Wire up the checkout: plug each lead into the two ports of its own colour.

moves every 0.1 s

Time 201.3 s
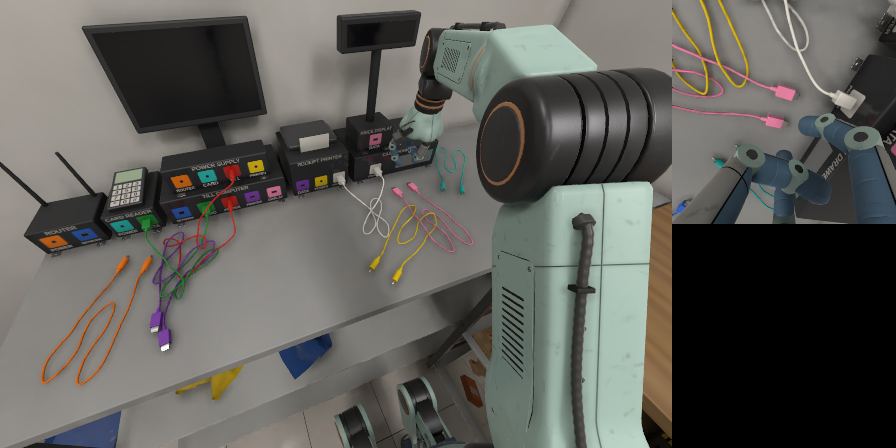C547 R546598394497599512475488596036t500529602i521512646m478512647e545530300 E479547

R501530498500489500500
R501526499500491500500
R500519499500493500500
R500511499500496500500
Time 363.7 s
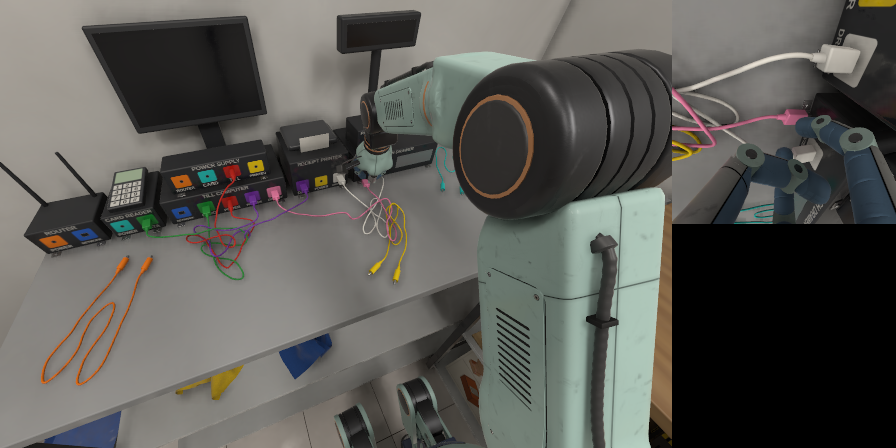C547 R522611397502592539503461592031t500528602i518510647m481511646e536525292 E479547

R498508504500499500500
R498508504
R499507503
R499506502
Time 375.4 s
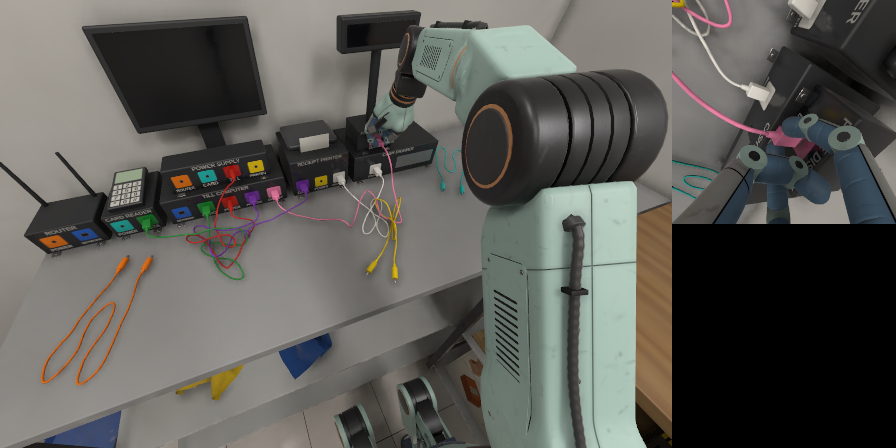C547 R529591411485591539469459586021t500528602i513499644m486499644e542530300 E479547

R498501504503500501500
R499501503
hold
hold
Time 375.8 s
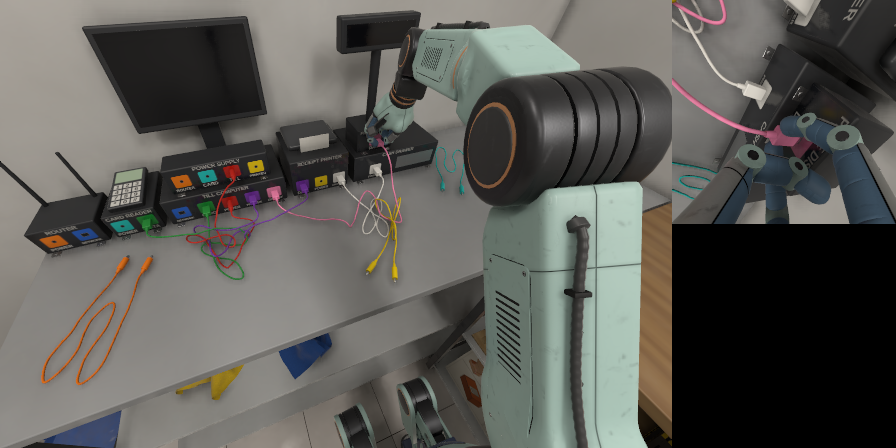C547 R528590411485590541469456584022t500528602i514497644m486497643e542529299 E479547

R499502504502500501500
R499503505503500501500
R498502505503500501500
R497501505503500501500
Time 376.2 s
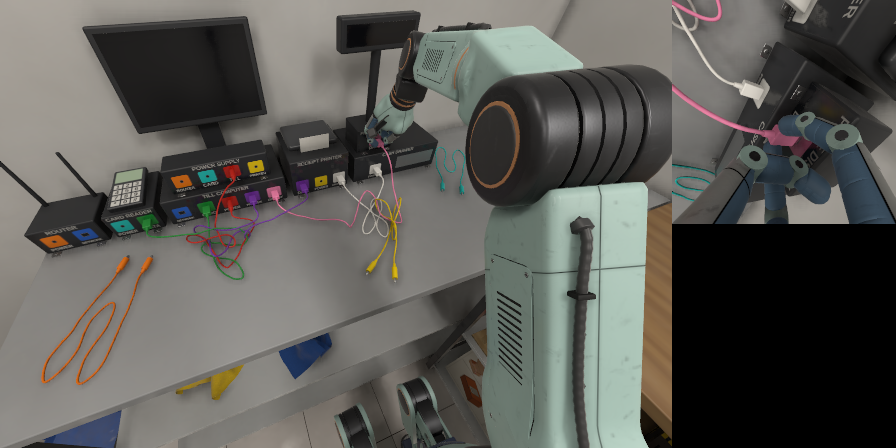C547 R528591412484588544470453583022t500528602i514495643m486495643e542529299 E479547

R498500505
R499499505
R500501506502500500500
R500504506
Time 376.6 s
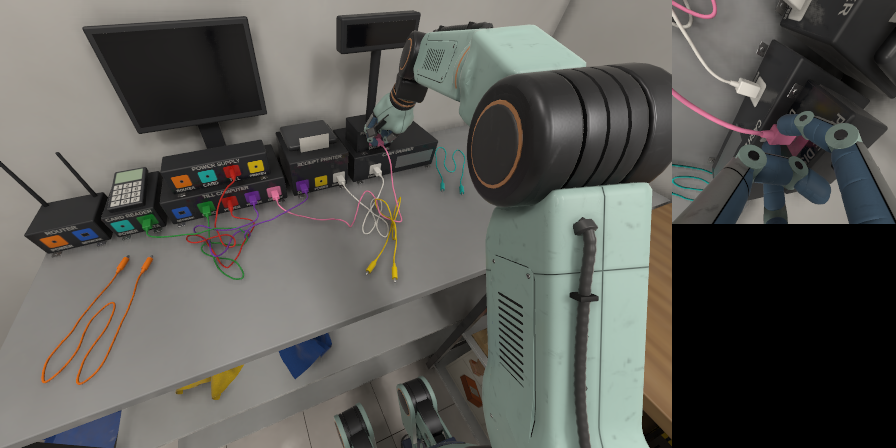C547 R528590413483587546470451582023t500528602i514494642m486494642e542528298 E479547

R499505505502500501500
R498506505
R497503504
R496499505502500500500
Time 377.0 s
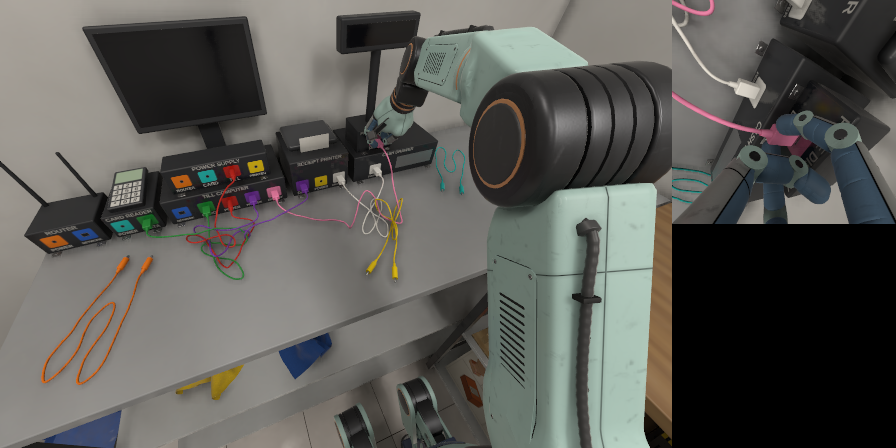C547 R528591413482587547470450581023t500528603i514493642m486493642e542528298 E479547

R497497506
R499498506502500501500
R500501506
R500504506
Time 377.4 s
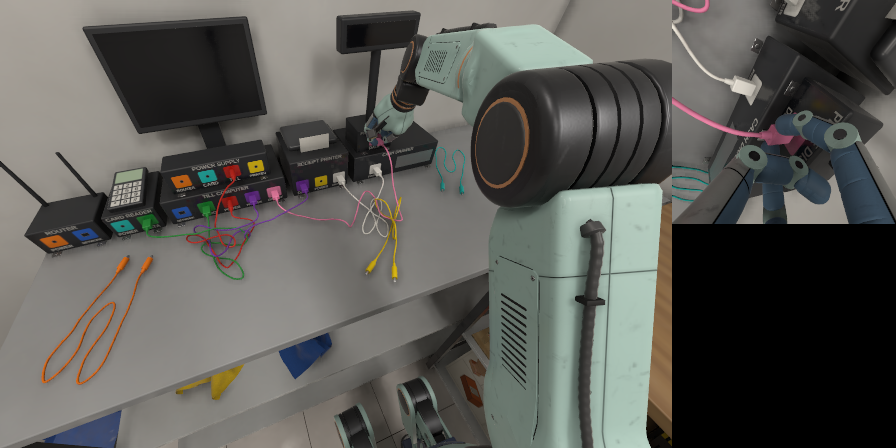C547 R528590413482585549471448580024t500528602i514492642m486493642e542528297 E479547

R498505506501500500500
R497504505
hold
hold
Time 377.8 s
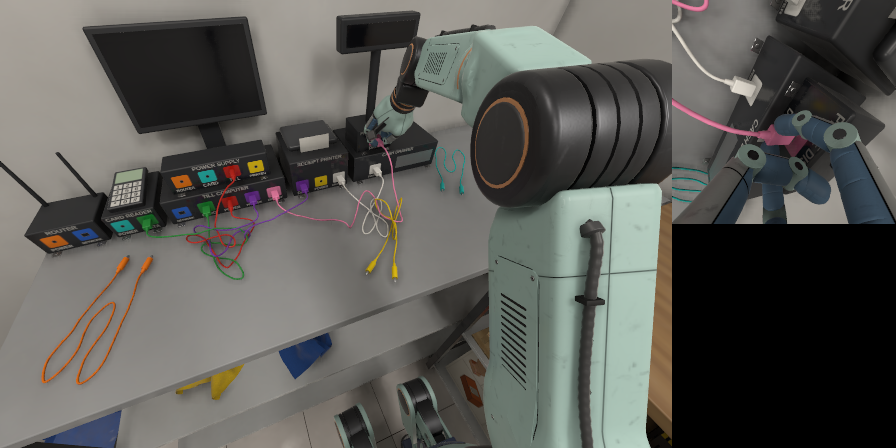C547 R528591414482585549471448580024t500528602i513492641m486493642e542528297 E479547

R498502505
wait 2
R497502504
R496502504500500500500
R497501504
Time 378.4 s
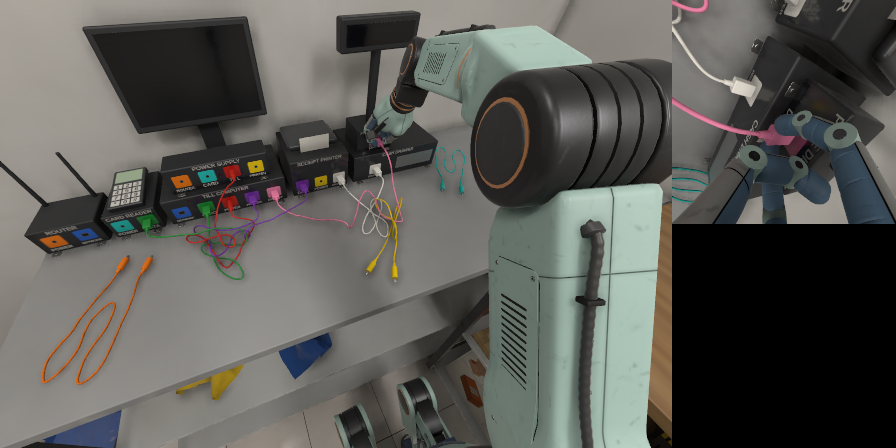C547 R527591413482585549471448580024t500528602i513492641m486492642e542528297 E479547

R498500505
R499501505
R500504505501500501500
R499506505
